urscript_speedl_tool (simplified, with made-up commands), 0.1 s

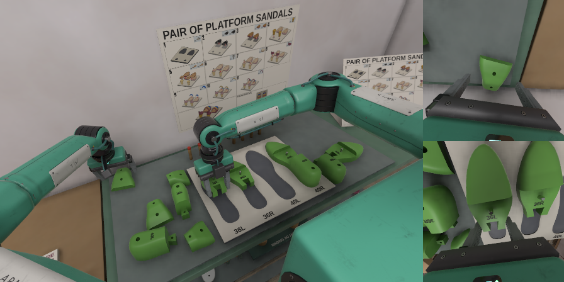R -22 546 435, 7 99 -15, 91 0 43, 54. L -386 546 529, -7 97 25, -96 0 -27, 105. Base. Camera 614, -5 62 78, 100 8 0

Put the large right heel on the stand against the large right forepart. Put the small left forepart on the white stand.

right: speedl(in_tool([0.000, -0.001, 0.086, 0.01, 0.10, 0.05]), a=5)
right: rq_move(150)
left: speedl(in_tool([0.010, 0.003, 0.068, 0.00, 0.00, 0.00]), a=5)
left: rq_move(12)
set_base([0.000, 0.000, 0.00])
